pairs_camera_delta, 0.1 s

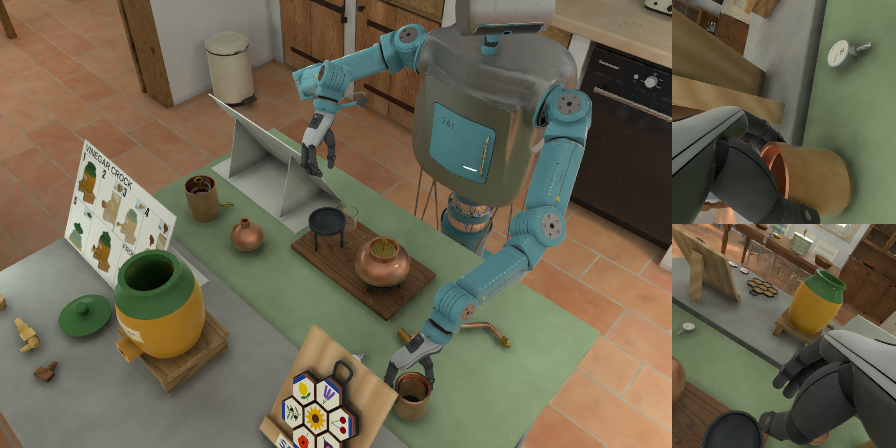R -30 -141 1421, 18 82 55, -69 50 -52, 28, tips 15 25 124, 22 69 125, 4 68 125. L 162 358 1225, 11 93 35, 96 -19 19, 66, tips 15 -6 125, 21 -86 125, 4 -88 126. Base. Camera 1184, 0 -71 -71

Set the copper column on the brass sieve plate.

R: position x=+0 y=+0 z=+0 grip=+1 thumb thumb_x=+0 thumb_y=+0 thumb_z=+0 middle middle_x=+0 middle_y=+0 middle_z=+0 | L: position x=+0 y=-1 z=+0 rotation rx=+0.0 ry=+0.0 rz=+0.0 grip=-15 thumb thumb_x=+1 thumb_y=-19 thumb_z=-2 index index_x=+0 index_y=+12 index_z=+0 middle middle_x=+0 middle_y=+6 middle_z=+0 | base forward=+0 left=+0 turn_left=+0.0
